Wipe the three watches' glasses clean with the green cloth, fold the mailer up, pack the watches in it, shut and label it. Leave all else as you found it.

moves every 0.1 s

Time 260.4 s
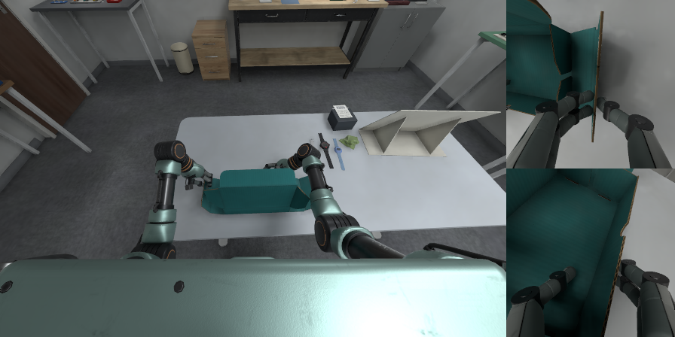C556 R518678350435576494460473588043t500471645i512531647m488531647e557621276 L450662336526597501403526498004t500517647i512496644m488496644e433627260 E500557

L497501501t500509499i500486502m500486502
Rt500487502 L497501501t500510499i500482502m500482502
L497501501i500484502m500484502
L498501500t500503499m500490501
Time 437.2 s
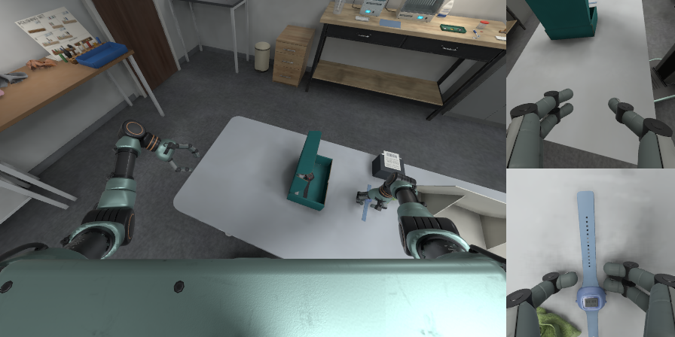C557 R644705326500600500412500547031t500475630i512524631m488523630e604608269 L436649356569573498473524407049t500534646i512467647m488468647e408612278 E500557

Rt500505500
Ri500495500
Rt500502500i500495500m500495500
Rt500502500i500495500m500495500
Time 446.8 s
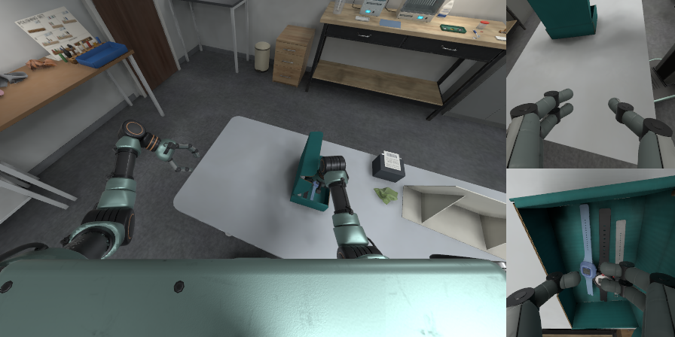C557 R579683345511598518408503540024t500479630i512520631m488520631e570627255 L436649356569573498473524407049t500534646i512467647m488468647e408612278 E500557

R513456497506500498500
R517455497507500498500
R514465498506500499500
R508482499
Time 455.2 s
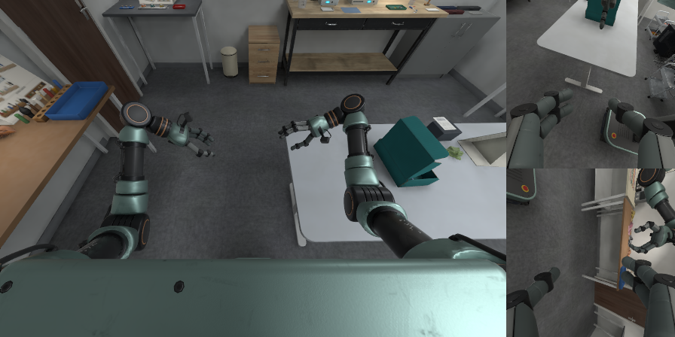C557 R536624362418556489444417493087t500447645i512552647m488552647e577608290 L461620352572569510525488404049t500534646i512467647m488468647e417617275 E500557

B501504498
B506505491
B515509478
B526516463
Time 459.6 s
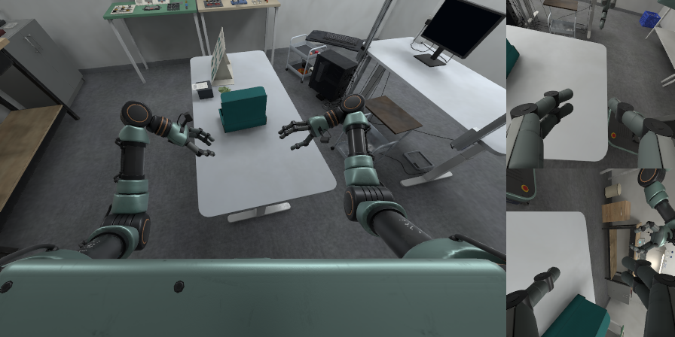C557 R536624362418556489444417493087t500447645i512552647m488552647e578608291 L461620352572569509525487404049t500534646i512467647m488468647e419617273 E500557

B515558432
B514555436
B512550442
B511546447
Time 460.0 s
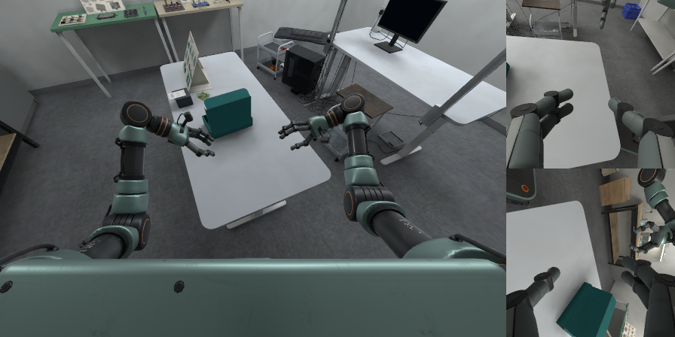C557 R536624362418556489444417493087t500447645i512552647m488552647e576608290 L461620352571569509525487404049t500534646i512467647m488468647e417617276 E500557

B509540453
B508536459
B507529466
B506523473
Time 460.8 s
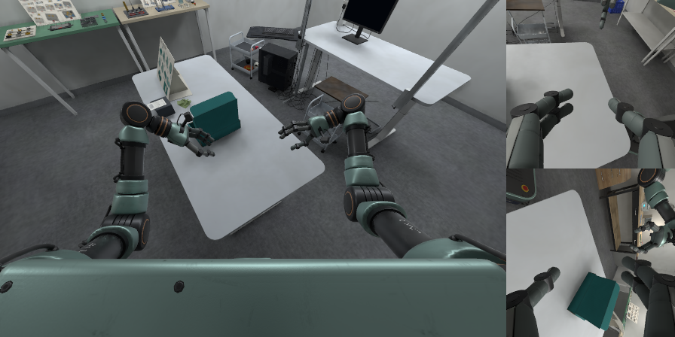C557 R536624361418556489444417493087t500447645i512552647m488552647e577608290 L461620352572569509525487404049t500534646i512467647m488468647e417617275 E500557

B492512483
B485523468
B479532454
B474541442
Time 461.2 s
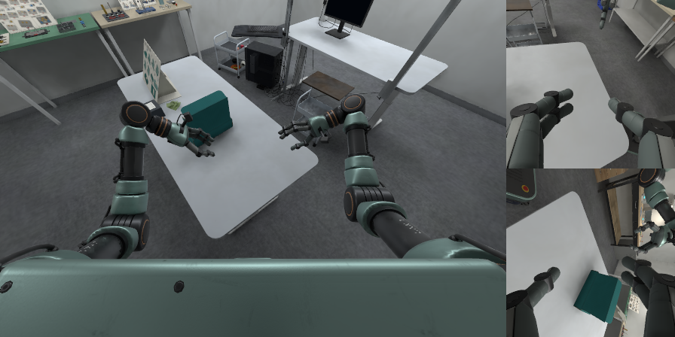C557 R535624361418556489445417493087t500447645i512552647m488552647e576608291 L460620351571570509525487404049t500534646i512467647m488468647e416617274 E500557

B471547434
B468553425
B467555422
B467557420
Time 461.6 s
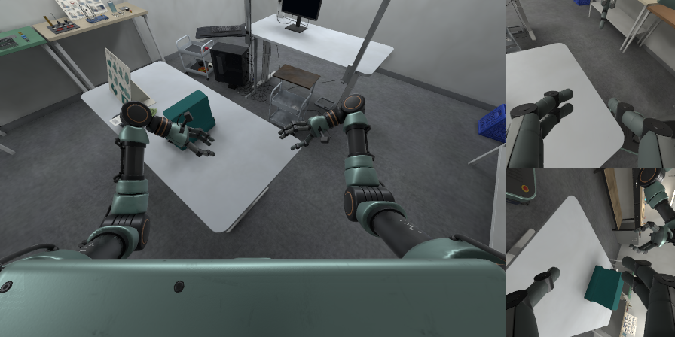C557 R536624362418556489445417493087t500447645i512552647m488552647e577608294 L461620352571569510525487404049t500534646i512467647m488468647e417617276 E500557

B467555421
B469552425
B472547433
B476540443
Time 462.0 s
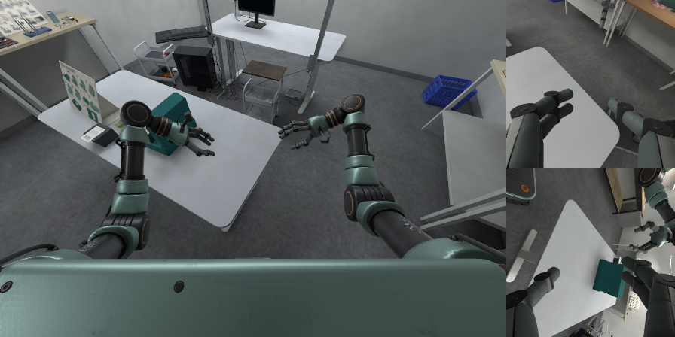C556 R536624362418556490445417493087t500447645i512552647m488552647e577608294 L461620352571569510525487404049t500534646i512467647m488468647e418617276 E500557

B480531455
B486521469
B493511483
B498504494
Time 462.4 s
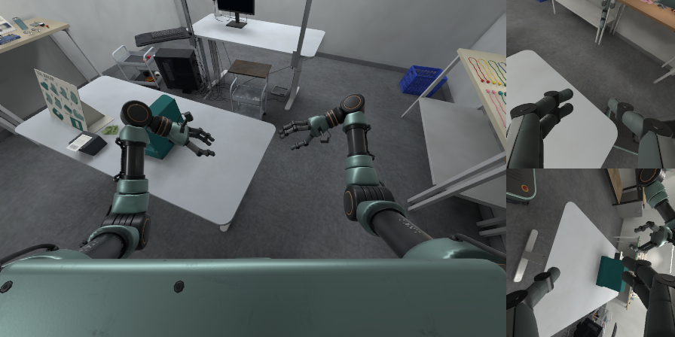C556 R536624362418556490444417493087t500447645i512552647m488552647e577607291 L461620352572569510525487404049t500534646i512467647m488468647e418617277 E500557

B501504499
B503510497
B504517495
B505523493
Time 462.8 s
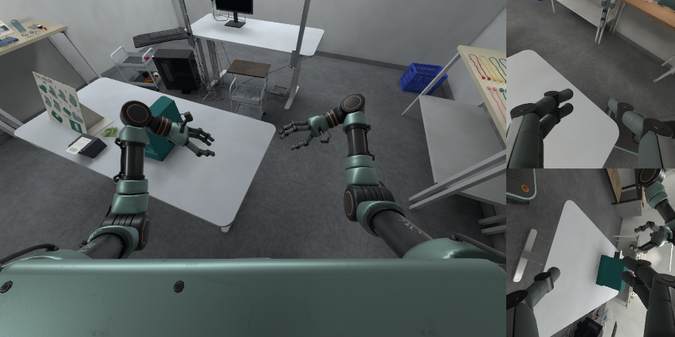C557 R535624362418556489445417493087t500447645i512552647m488552647e576608290 L460620352571570509525487404049t500534646i512467647m488468647e416617275 E500557

B506528492
B507533489
B508538487
B510543486
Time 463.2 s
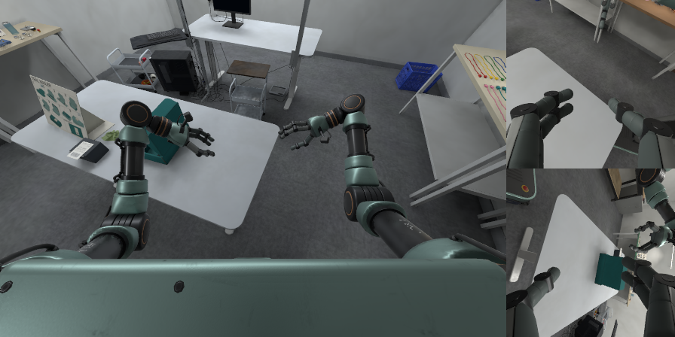C557 R536624362418556489445417493087t500447645i512552647m488552647e576608290 L461620352571569509525487404049t500534646i512467647m488468647e416617276 E500557

B511547485
B512551484
B513555482
B514559481
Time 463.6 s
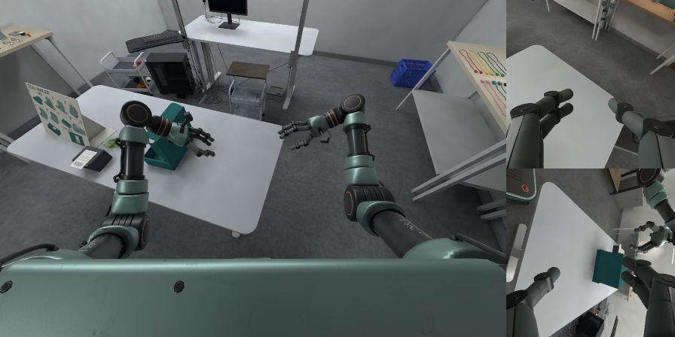C557 R536624362418556489445417493087t500447645i512552647m488552647e578608290 L461620352571569510525487404049t500534646i512467647m488468647e419617275 E500557

B515563479
B515565479
B517570477
B517571477
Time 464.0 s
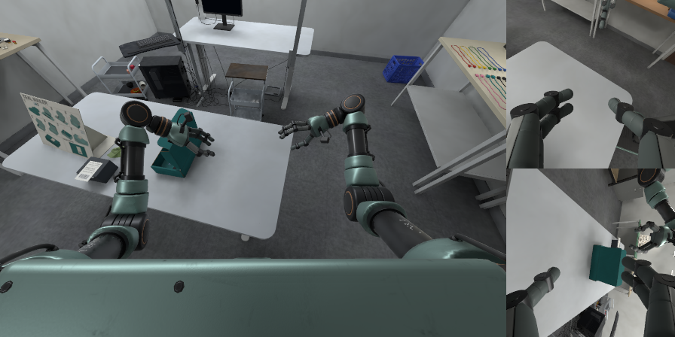C557 R536624362418556489445417493087t500447645i512552647m488552647e579608290 L461620352571569510525487404049t500534646i512467647m488468647e419617274 E500557

B518574476
B517573476
B518575475
B519578474
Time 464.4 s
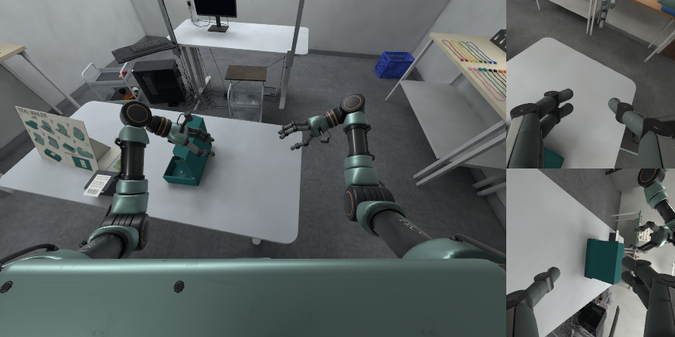C557 R536624362418556489445417493087t500447645i512552647m488552647e579608290 L461620352571569510525487404049t500534646i512467647m488468647e419617274 E500557

B519577475
B518577475
B519578475
B518576475
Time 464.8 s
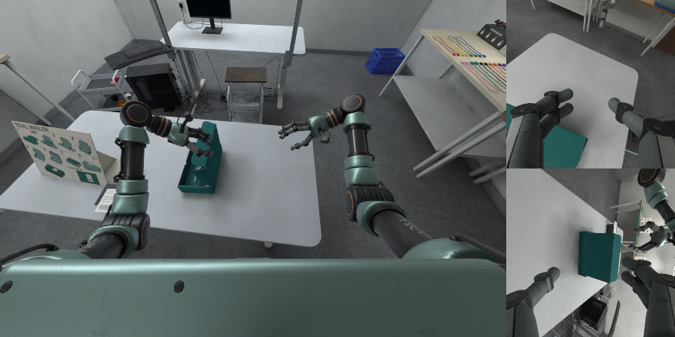C557 R536624362418556489444417493087t500447645i512552647m488552647e580608290 L461620352572569509525487404049t500534646i512467647m488468647e420617274 E500557

B518575476
B517573476
B517570477
B517569477
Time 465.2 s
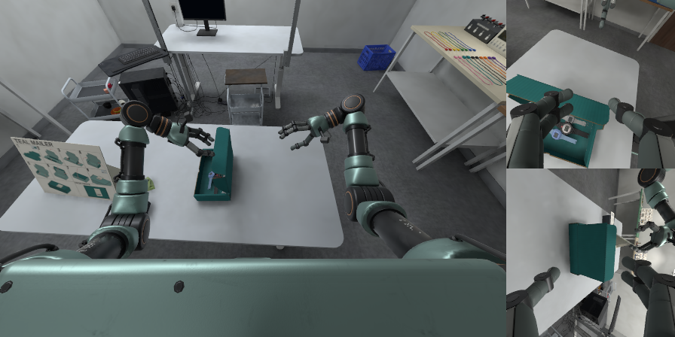C557 R536624362418556489444417493087t500447645i512552647m488552647e579608290 L461620352571569509525487404049t500534646i512467647m488468647e420617274 E500557

B516566479
B515562480
B514559481
B513556481
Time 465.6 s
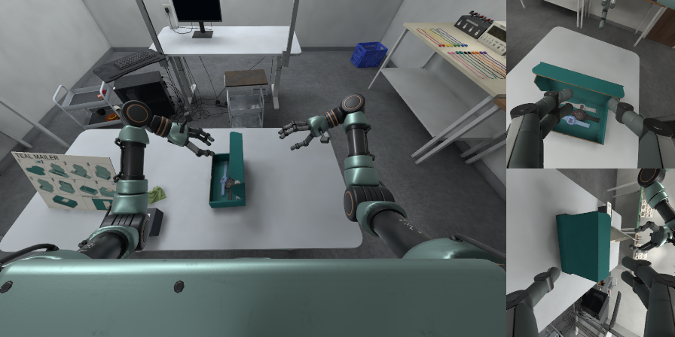C557 R536624362418556489444417493087t500447645i512552647m488552647e579608290 L461620352572569509525487404049t500534646i512467647m488468647e419617274 E500557

B512552483
B510546485
B509541487
B508537488
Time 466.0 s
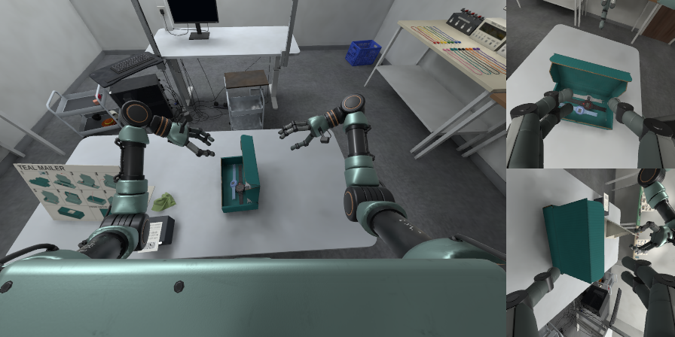C557 R536624362418556489444417493087t500447645i512552647m488552647e579608290 L461620352572569509525487404049t500534646i512467647m488468647e419617275 E500557

B508532489
B506527491
B505522493
B503516495
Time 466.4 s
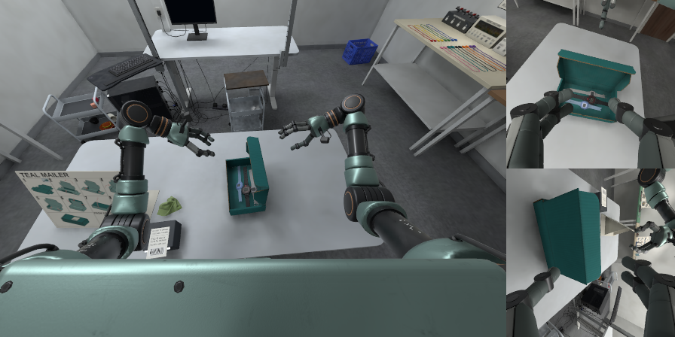C557 R536624361418556489444417493087t500447645i512552647m488552647e577608290 L461620352572569509525487404049t500534646i512467647m488468647e417617275 E500557

B503510497
hold
hold
hold
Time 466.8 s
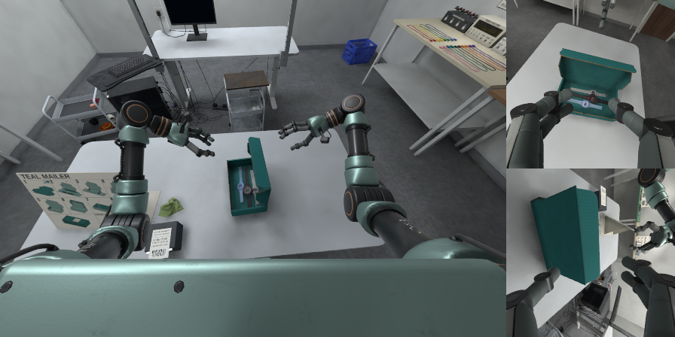C557 R536624361418556489445417493087t500447645i512552647m488552647e576608290 L461620352571569509525487404049t500534646i512467647m488468647e416617275 E500557

hold
hold
hold
R499501499 L499501499
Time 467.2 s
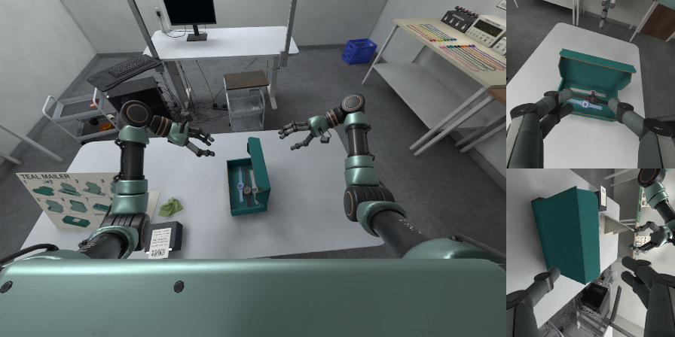C557 R536624362418556489445417493087t500447645i512552647m488552647e576608290 L461620352571569509525487404049t500534646i512467647m488468647e416617276 E500557

R500507499e499507502 L500507499e501508501
R501516498e500516502 L501516499e501517502
R501522498e500522501 L501522499e501523501
R500523499e499522501 L500523499e501522501
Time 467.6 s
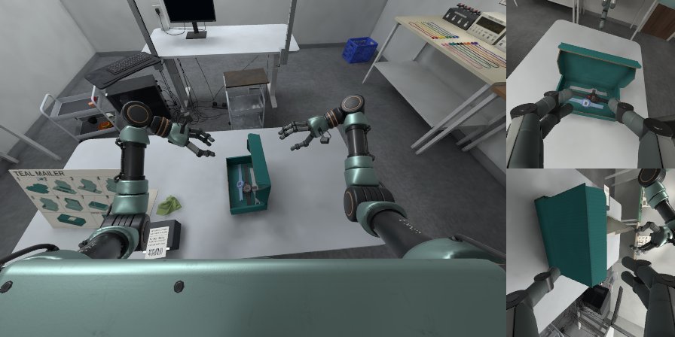C557 R536624362418556489445417493087t500447645i512552647m488552647e576608290 L461620352571569509525487404049t500534646i512467647m488468647e416617276 E500557

R500519499e499520502 L500519499e500521502
R500512499e499514502 L499512498e500515502
hold
L500499499
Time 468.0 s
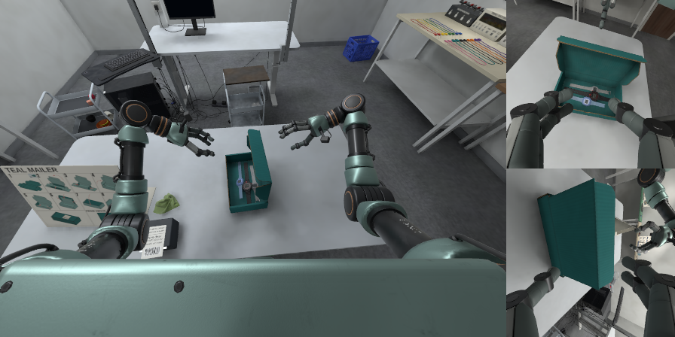C557 R536624362418556489445417493087t500447645i512552647m488552647e576608290 L461619352571569510525487404049t500534646i512467647m488468647e416617275 E500557

R500499498
hold
hold
R497520497 L498521497
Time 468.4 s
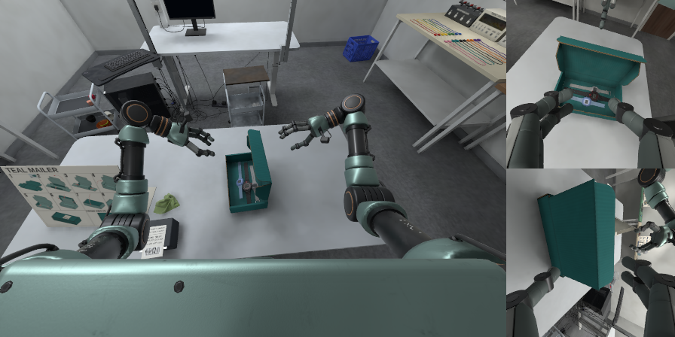C557 R536624362418556489445417493087t500447645i512552647m488552647e576608290 L461620352571569509525487404049t500534646i512467647m488468647e416617276 E500557

R494541494 L496543495
R492554492 L494556493
R493551493 L494552493
R493553493 L495554493
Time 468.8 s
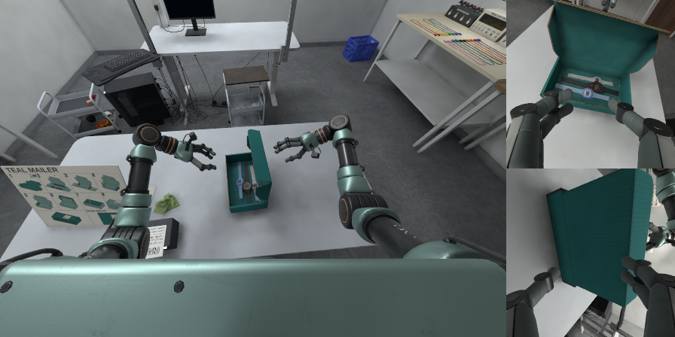C557 R533646359418556489445417493087t500447645i512552647m488552647e573611286 L459642350572569509525487404050t500534646i512467647m488467647e417621268 E500557

R494552493 L495553494
R494551493 L495553494
R494549493 L495554494
R496530495 L495553494
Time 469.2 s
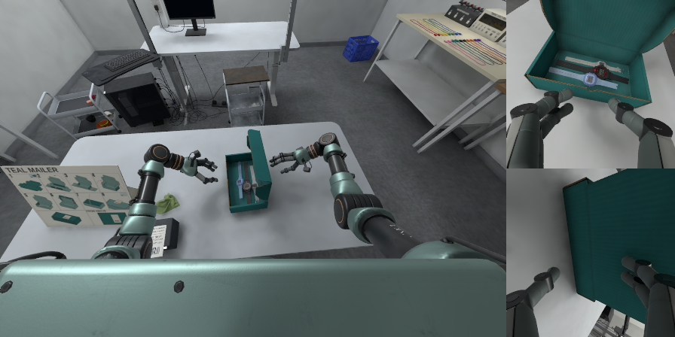C557 R530666357417555489445417493087t500447645i512552647m488552647e570612287 L457664348572569509525487404050t500534646i512467647m488467647e418623263 E500557

L495551494
L497532496
L499511498
hold
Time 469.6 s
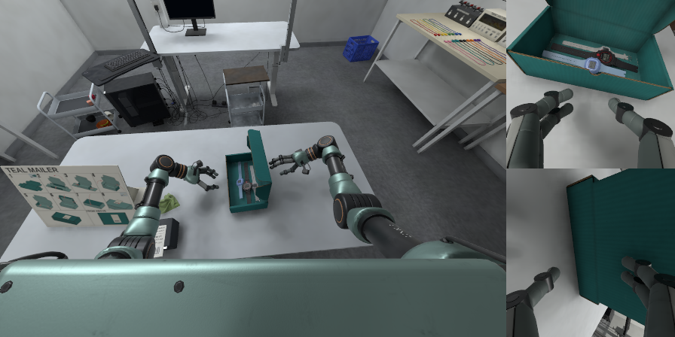C557 R530667357418556489445417493087t500447645i512552647m488552647e570612287 L456676347572569509525487404050t500534646i512467647m488467647e420624262 E500557

R500499499501499500500
hold
R500499499500500500500
hold
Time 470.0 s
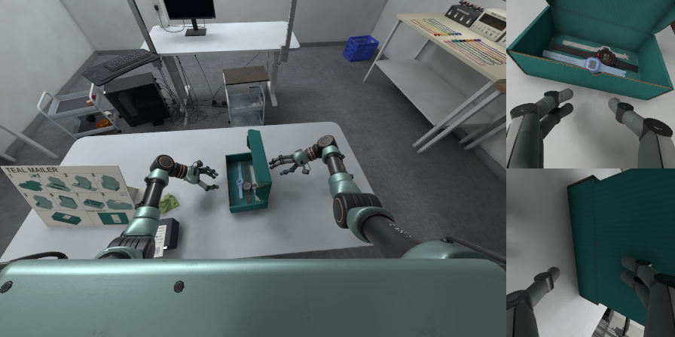C557 R530667357418556489445417493087t500447645i512552647m488552647e570612287 L455676347571569510525487404050t500534646i512467647m488467647e420624262 E500557

hold
R494498498 L512508501
R488498497 L522517502
R484499497 L526515503
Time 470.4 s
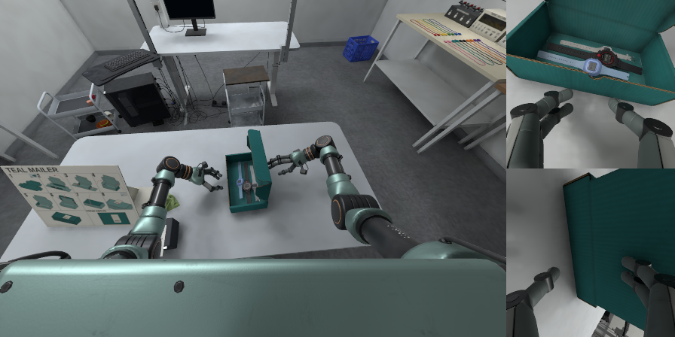C557 R527667356418556489445417493087t500447645i512552647m488552647e568612286 L461680347572569509525487404050t500534646i512467647m488467647e424624263 E500557

R484500497 L521508502
R483498497500500499500 L512502501
R481498496501500498500 L504500499
R481498496501500497500
